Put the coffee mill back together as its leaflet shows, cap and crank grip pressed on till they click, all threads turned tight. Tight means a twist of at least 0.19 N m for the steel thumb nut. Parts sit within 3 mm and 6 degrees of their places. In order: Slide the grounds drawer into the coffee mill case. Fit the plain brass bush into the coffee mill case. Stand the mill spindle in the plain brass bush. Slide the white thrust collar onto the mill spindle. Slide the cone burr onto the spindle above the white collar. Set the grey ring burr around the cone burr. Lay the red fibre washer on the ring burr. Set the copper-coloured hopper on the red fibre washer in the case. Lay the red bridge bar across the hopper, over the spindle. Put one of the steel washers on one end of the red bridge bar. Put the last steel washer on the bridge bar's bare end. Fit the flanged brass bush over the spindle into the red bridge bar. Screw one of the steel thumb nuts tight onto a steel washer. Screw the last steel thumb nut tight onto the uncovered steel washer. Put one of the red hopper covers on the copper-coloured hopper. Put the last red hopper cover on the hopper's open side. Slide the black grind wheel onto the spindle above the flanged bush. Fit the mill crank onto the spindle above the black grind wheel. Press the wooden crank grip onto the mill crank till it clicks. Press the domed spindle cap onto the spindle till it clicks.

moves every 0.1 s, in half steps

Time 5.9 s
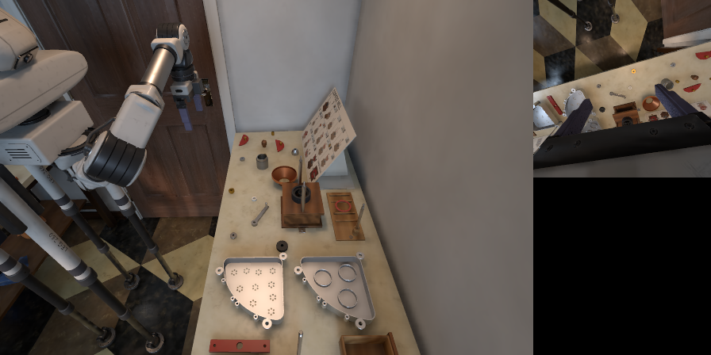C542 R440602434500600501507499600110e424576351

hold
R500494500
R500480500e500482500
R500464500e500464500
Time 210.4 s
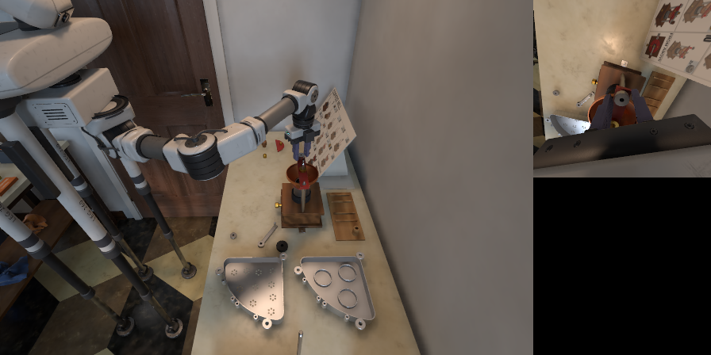C542 R525643433500600500588500547033e459593372

R500500500503380501500
R500500500503380501500
R500500500500380500500
R500500500500388500467
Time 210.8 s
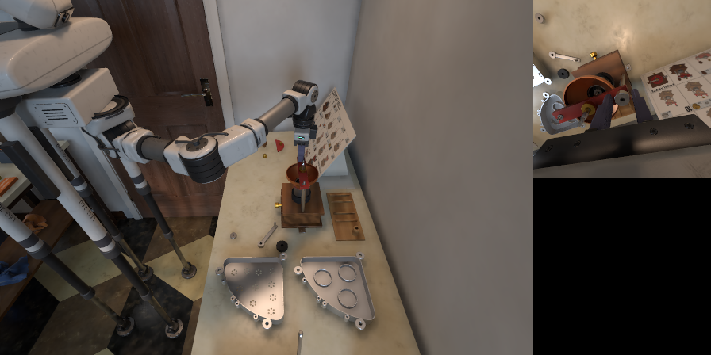C542 R525643433500600500507500600033e459595372

R500500500500424500500
R500500500500464500500
R500500500500488500500
hold
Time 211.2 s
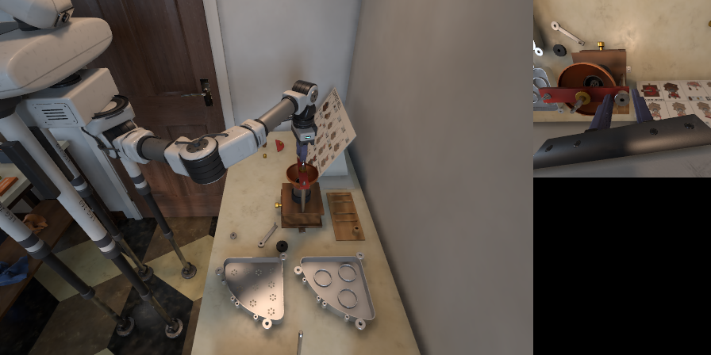C542 R525643433500600500481500598033e459595372

hold
hold
hold
hold
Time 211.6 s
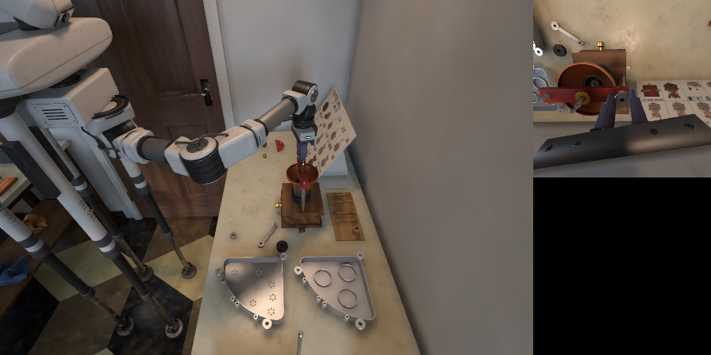C542 R525643433500600500481500598022e460595372

hold
R500500500500550500500
R500500500500600500500e500500500
R500500500500618500500
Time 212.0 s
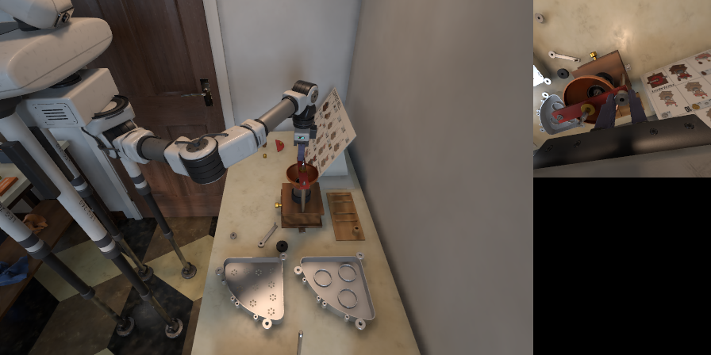C542 R525643433500600500528500596022e459595372

R500500500497620499500
R500500500497620499500
R500500500497620499500
R500500500499620498500
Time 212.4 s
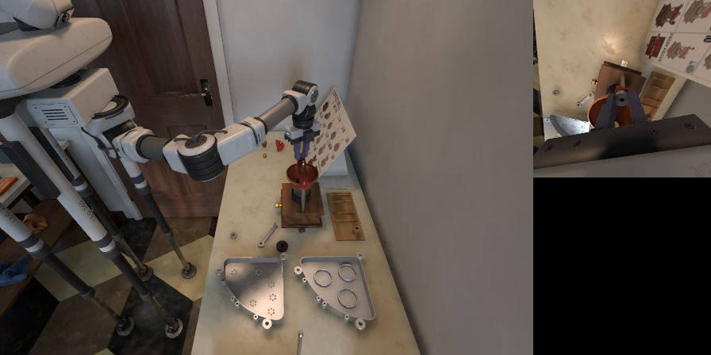C542 R525643433500600500593500538022e459593372

R500500500499620498500
R500500500500620500500
R501500502500620500500
R501500502497620499500
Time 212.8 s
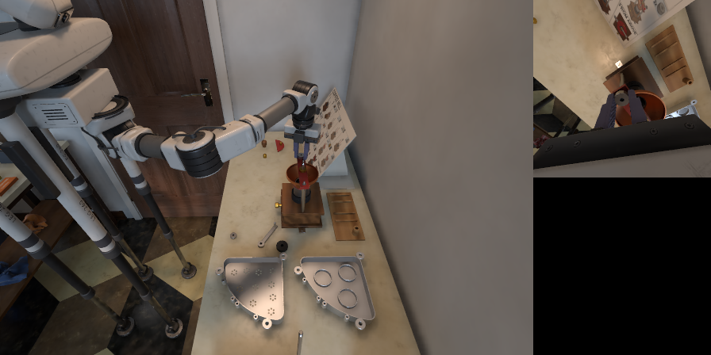C542 R525643433500600500587500451022e459591372

R503500501497620499500
R502500499499620498500e497492499
R502500499499620498500
R502500499497620499500
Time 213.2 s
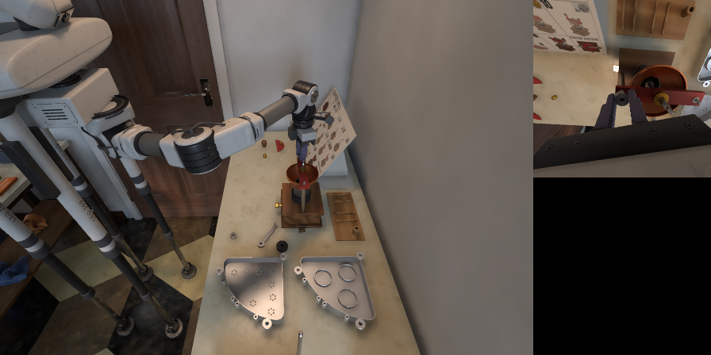C542 R525643433500600500517500401022e458588372

R502500499497620499500
R502500499497620499500
R502500499497620499500
R502500499497620499500
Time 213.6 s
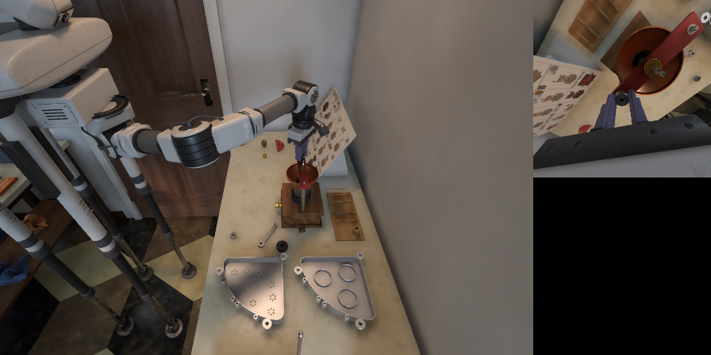C542 R525643433500600501433500425022e458585373

R502500499497620499500
R502500499497620499500
R502502499496620500500
R502502499496620500500
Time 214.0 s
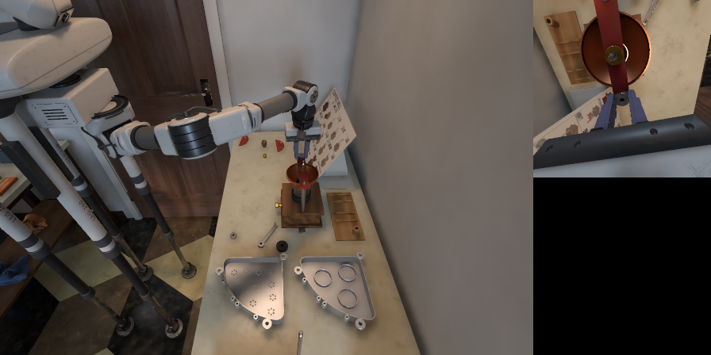C542 R525643433500600500400500505022e457580374

R500502500498614501511e498484507
R500502500500576500500
R500500500500536500500
hold
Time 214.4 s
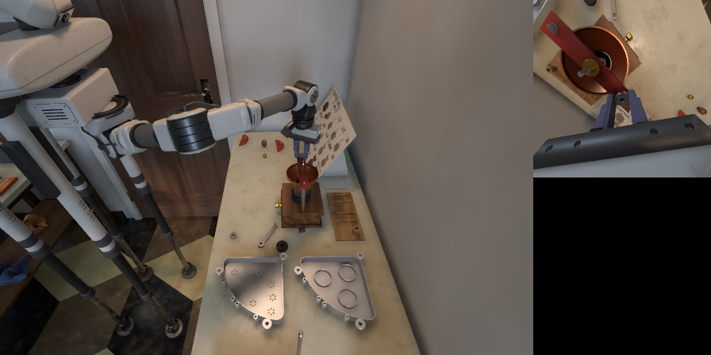C542 R525643433500600500414500551030e456577375

hold
hold
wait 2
R500500500500454500500
R500500500500406500500
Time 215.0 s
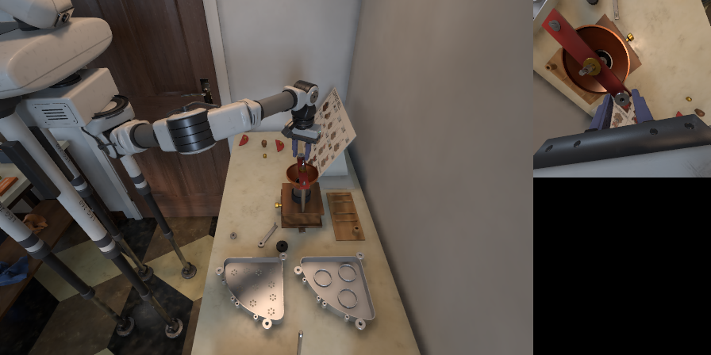C542 R525643433500600500408500539033e457578375

R500502500500388500500
R500500500500386500500
R500500500501386502500
R500500500501388502500
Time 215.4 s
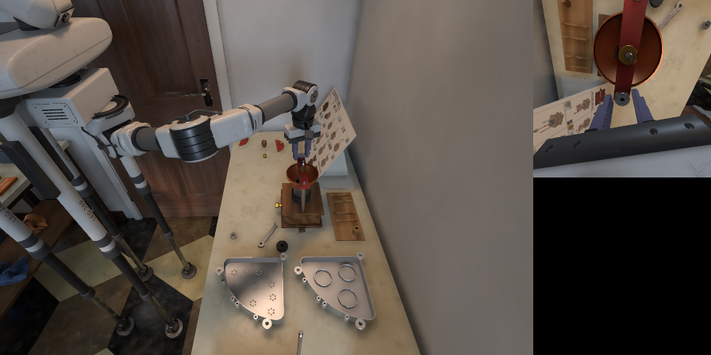C542 R525643433500600499410500457033e457582374

R502500499503388501500
R500500500502386499500
R499500498500386500500
R500500500500386500500
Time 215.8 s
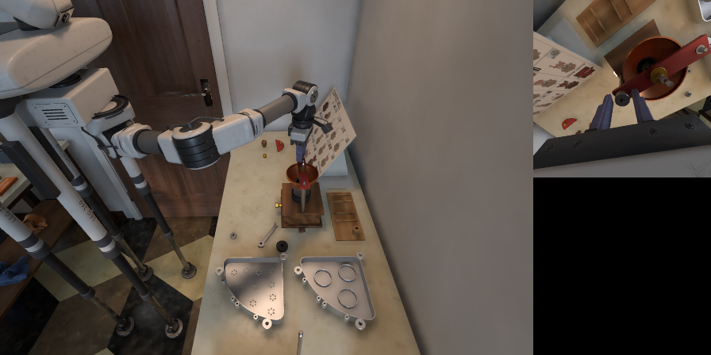C542 R525643433500600500472500404033e458586373

R500500500501386502500
R500500500501388502500
R500500500503388501500
R500500500502386499500
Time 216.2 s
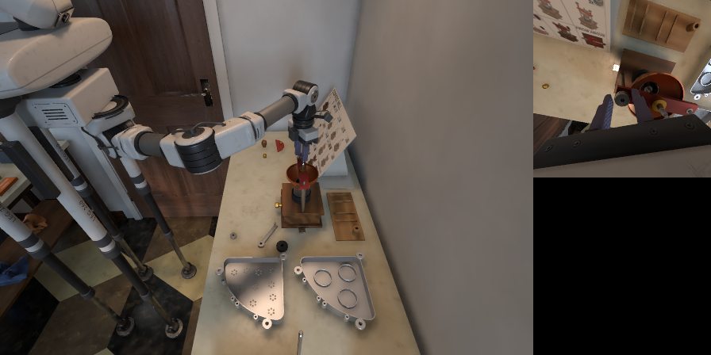C542 R525643433500600500544500410033e459589372

R500500500500386500500
R500500500501386502500
R500500500501388502500
R500500500500394500467
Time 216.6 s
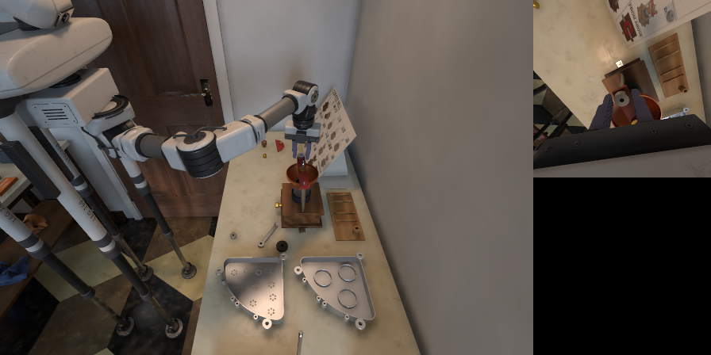C542 R525643433500600500599500484033e459591372

R500500500500428500500
R500500500500466500500
hold
R500500500500498500500
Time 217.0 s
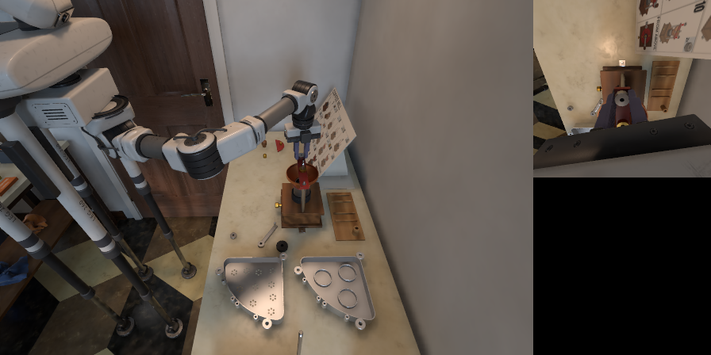C542 R525643433500600499598500519022e459592372

hold
hold
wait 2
R501500502500544500500
R501502502500590500500e500502500
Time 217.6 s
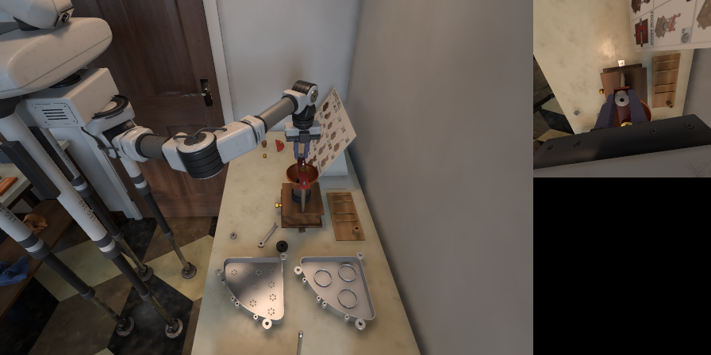C542 R525643433500600499600500497022e459592372

R501502502500608500500
R501502502499608498500
R501502502499608498500
R501502502499608498500
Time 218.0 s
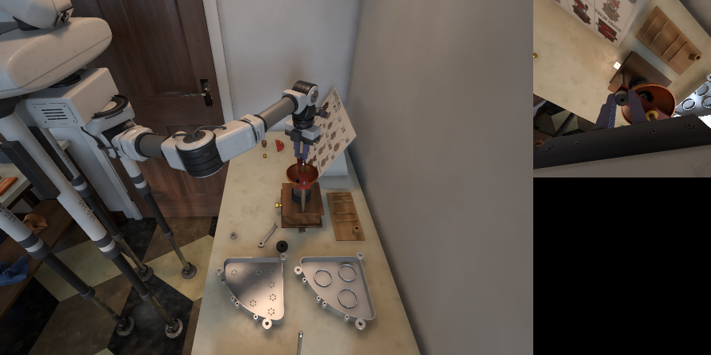C542 R525643433500600500567500425022e459591372

R501502502499608498500
R501502502499608498500
R503502501497608499500
R503502501497608499500
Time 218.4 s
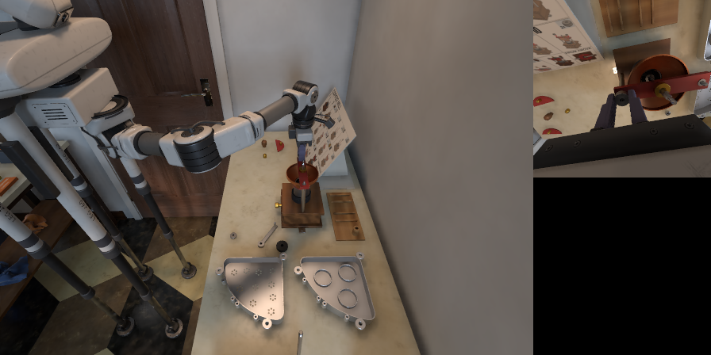C542 R525643433500600500492500400022e458588372

R503502501497608499500
R503502501499608498500
R503502501497608499500
R503502501497602499500
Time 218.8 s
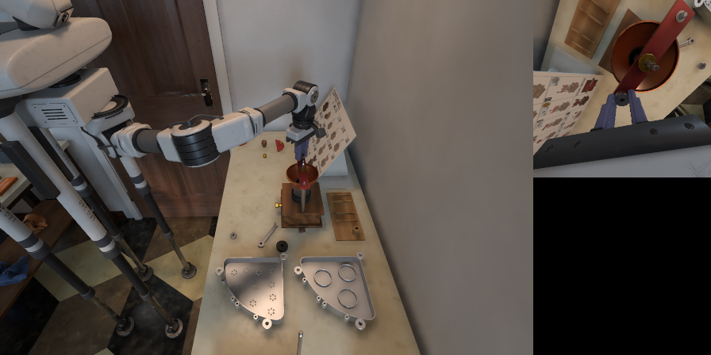C542 R525643433500600500423500436022e458584373

R503502501497580499500
R503500501499556498500
R503500501500542500500
R503500501500538500500
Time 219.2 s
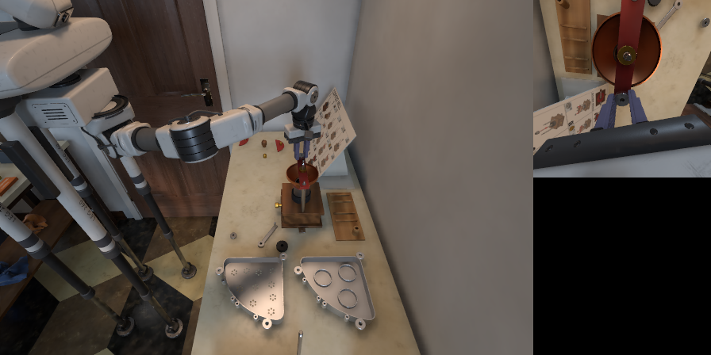C542 R525643433500600500404500472022e457582374

R503500501500524500500
R503500501499510498500
hold
R503500501500502500500
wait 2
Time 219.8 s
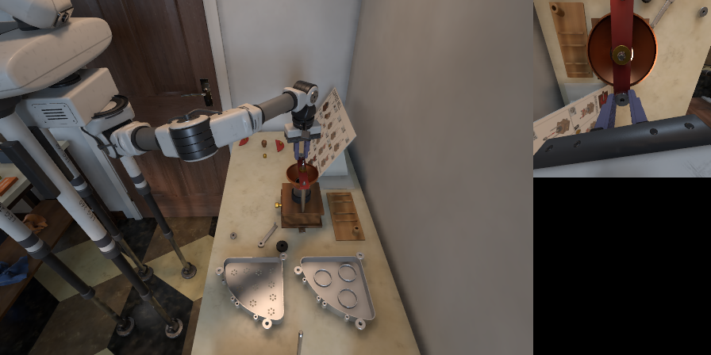C542 R525643433500600500402500479022e457581374

R500500500500500500500
hold
hold
hold
R500500500500500500512
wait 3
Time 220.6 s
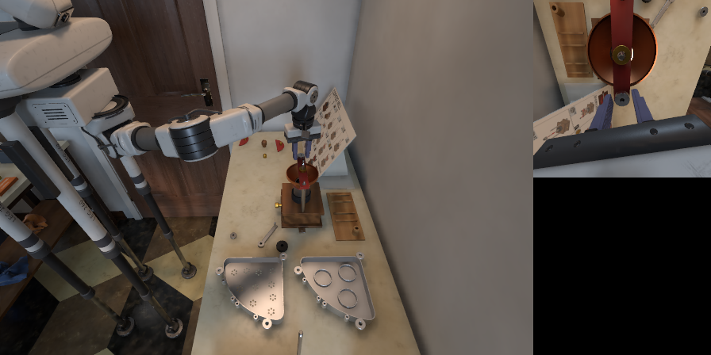C542 R525643433500600500402500479034e457581374

hold
hold
R503486501
R500470500500498500507
R483464489500482500500
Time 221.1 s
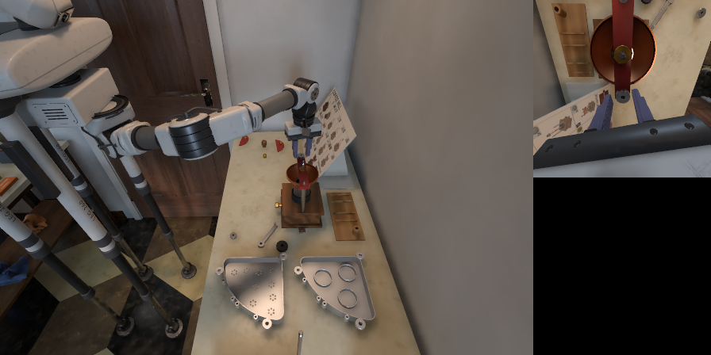C542 R525640433500600500402500479034e457579374

R465466475500462500500
R450474463500448500500
R441486458500440500500
R439498459501436502500
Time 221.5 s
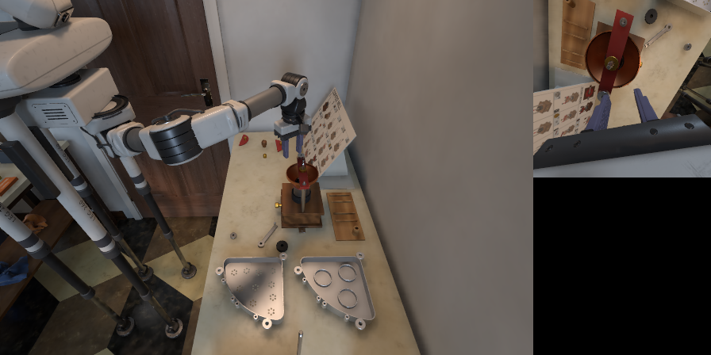C542 R515635426501600499416500446041e449577364

R442508460501436502500
R450520463501436502500
R453530466501436502500
R449546466501436502500
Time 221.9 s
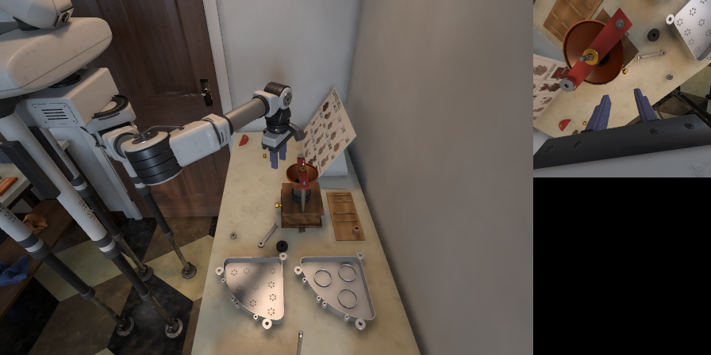C542 R504639418500600500451500413041e440580354

R442562460500438500500
R439570459500440500500
R439572459501442502500e447552451
R442574460501440502500
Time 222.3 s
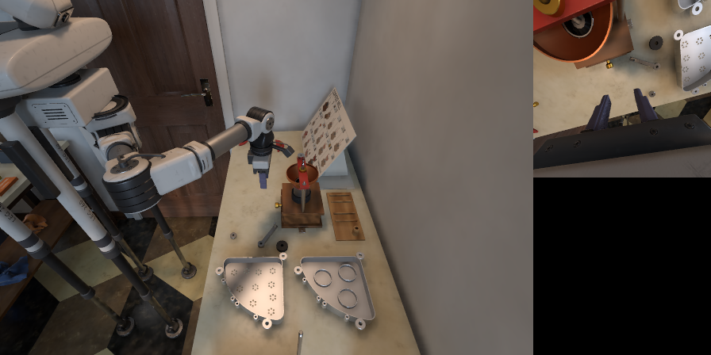C542 R491653409500600500495500400041e429590343

R442574460500438500500
R442572460500436500500
R442572460501436502500
R442572460501436502500
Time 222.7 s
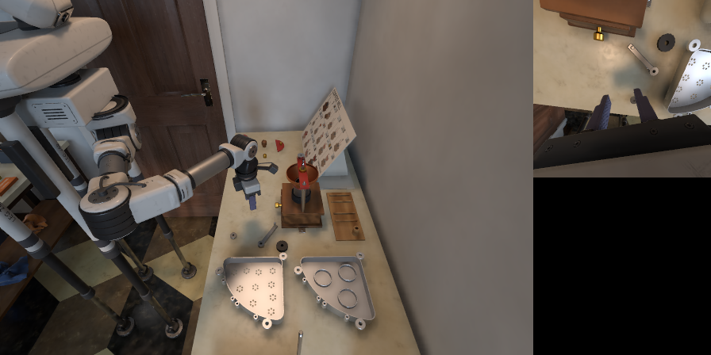C542 R478669400500600500541500409041e417599336

R440572461500436500500
R442570460502436499500
R448564464500442500500
R460550472500456500500
